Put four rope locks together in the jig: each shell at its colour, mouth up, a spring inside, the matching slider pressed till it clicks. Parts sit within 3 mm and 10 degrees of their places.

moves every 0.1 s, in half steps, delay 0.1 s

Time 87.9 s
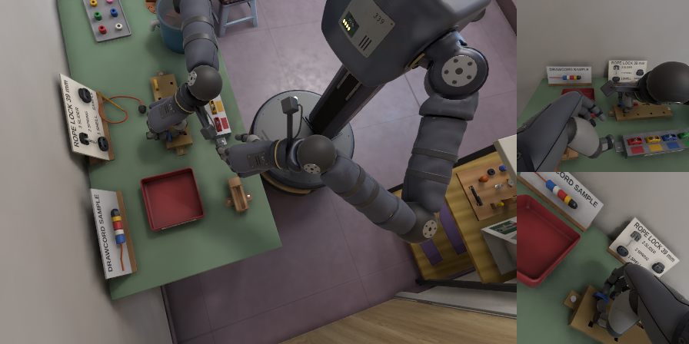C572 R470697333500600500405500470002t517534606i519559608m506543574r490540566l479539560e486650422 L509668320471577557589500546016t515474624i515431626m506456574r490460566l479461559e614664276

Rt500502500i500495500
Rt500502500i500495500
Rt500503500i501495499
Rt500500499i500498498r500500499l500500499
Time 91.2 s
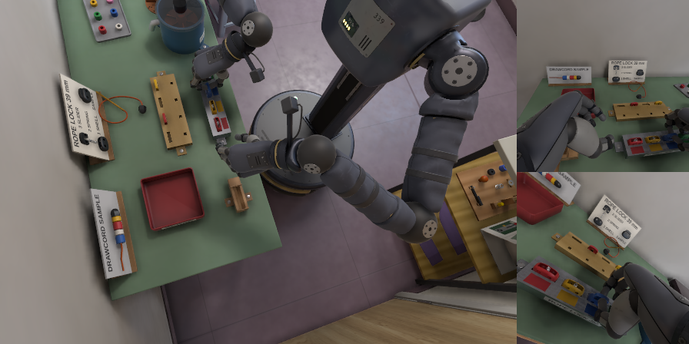C572 R493691368494600498403493475000t517536606i519553608m506545562r490543556l478542551e482640446 L509668320471577557589500546016t515474624i515431626m506456574r490460566l479461559e614664276

Rt501503499i501496498
Rt500501499i500499499
Rt500499500i500501500
R500498500t500498500i500502500
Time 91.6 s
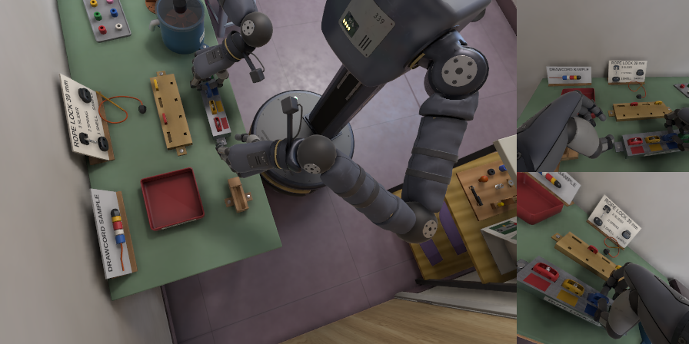C572 R493691368494600497403493475000t518536606i519553608m506545562r490543556l478542551e482640446 L509668320471577557589500546016t515474624i515431626m506456574r490460566l479461559e614664276

R500496500502498499500t500496500i500503500
R500486500503494493500t500495500i499504500
R500478500504492488500t500498500i499506499m500499503r500499502l500499501
R499484503504494491500t500501501i499505500m500499506r500496504l500500503
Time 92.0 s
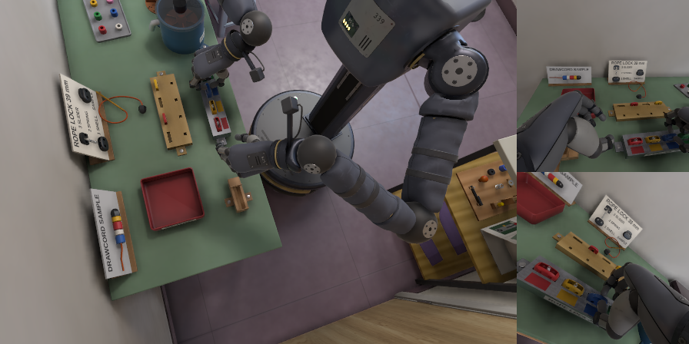C572 R493690368496600499404495473004t517532606i519557608m506545562r490543556l478542551e482639447 L509668320471577557589499546016t515474624i515431626m506456574r490460566l479461559e614664276

Rr500499505l500499504
Ri500501500m500500506r500499503
Rm500500506r500501504l501498505
Rt500504500i500495500m500499505r500499506l501498505
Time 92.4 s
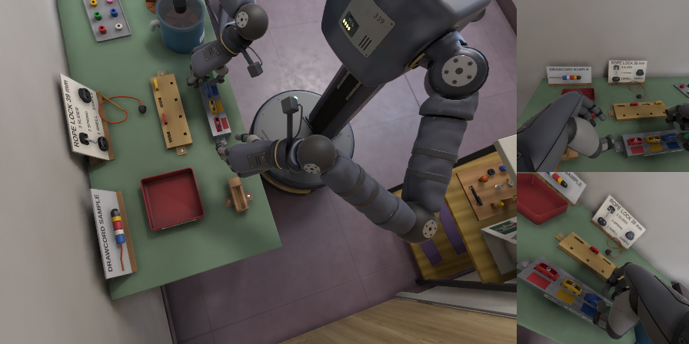C572 R493688368500600500405500470005t517532607i518562608m506544569r490541560l478541555e482637448 L509668320471577557589500546016t515474624i515431626m506456574r490460566l479461559e614664276

Rt500505500
R500502500i501495500
R500504500i501494500
R500504500
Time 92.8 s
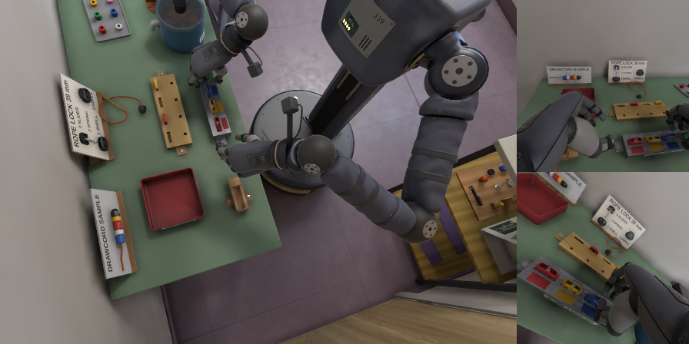C572 R493688368500600500405500470000t518537607i519557608m506543574r490540566l479539560e482638448 L509668320471577557589500546016t515474624i515431626m506456574r490460566l479461559e614664276

R500508500t500501500i500495500
R500514500t500502500i500497499
R500518500t500504500
R501522502t500504500
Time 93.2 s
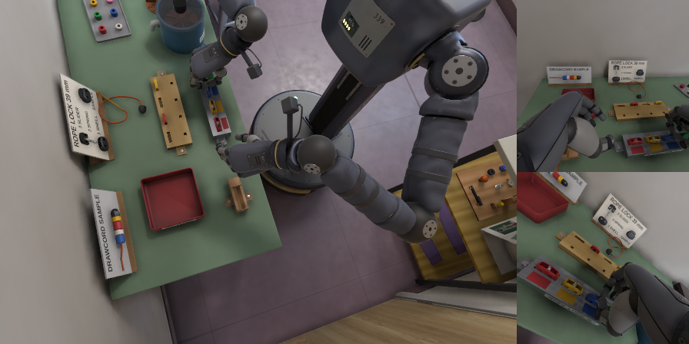C572 R493690368499600500405499470000t517539606i519551607m506543574r490540566l479539560e482639448 L509668320471577557589500546016t515474624i515431626m506456574r490460566l479461559e614664276

R501522502
Rt500503501
Rt501499500i500500501
Rt501502499i501497499m500500498r500500498l500501498
